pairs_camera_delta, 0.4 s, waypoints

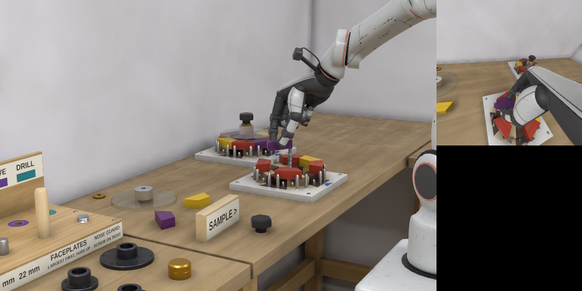R 151 -18 1721, -35 94 8, -34 -20 92, 15, tips 21 40 176, 21 90 178, 10 64 89, -14 60 79, -31 60 73. Base. Camera 503, -1 -97 -22

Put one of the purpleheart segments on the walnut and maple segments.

position x=+53 y=+21 z=-13 rotation rx=+2.0 ry=-11.3 rz=+0.3 grip=-15 thumb thumb_x=+1 thumb_y=+16 thumb_z=-4 index index_x=+2 index_y=-15 index_z=-4 middle middle_x=+0 middle_y=+0 middle_z=+0 ring ring_x=+0 ring_y=+0 ring_z=+0 little little_x=+1 little_y=+0 little_z=+0 | base forward=+0 left=+0 turn_left=+0.0
